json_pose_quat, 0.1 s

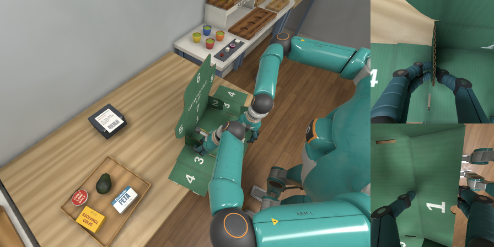R 379 -18 834, 9 -1 -100, -100 -2 -9, 67, tips 0 -43 145, 12 42 147, -12 42 147. L 520 132 855, 47 -2 -88, 3 -100 3, 0, tips 0 7 145, 12 -7 145, -12 -7 146. Base. Camera 402 473 1564, 26 -49 -83, -89 -46 -1
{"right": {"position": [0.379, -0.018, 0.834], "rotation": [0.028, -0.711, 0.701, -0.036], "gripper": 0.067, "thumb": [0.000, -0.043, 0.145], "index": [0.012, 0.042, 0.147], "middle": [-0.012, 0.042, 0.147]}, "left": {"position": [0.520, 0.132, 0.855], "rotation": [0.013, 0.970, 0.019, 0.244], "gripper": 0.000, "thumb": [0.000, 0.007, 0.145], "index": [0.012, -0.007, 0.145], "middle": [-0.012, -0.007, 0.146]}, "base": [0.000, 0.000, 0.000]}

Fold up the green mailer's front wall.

{"right": {"position": [0.382, -0.017, 0.838], "rotation": [-0.018, -0.712, 0.702, 0.012], "gripper": 0.026, "thumb": [0.000, -0.017, 0.140], "index": [0.012, 0.022, 0.144], "middle": [-0.012, 0.022, 0.144]}, "left": {"position": [0.521, 0.133, 0.849], "rotation": [0.011, 0.972, 0.018, 0.235], "thumb": [0.000, -0.014, 0.132], "index": [0.012, 0.008, 0.139], "middle": [-0.012, 0.010, 0.137]}}
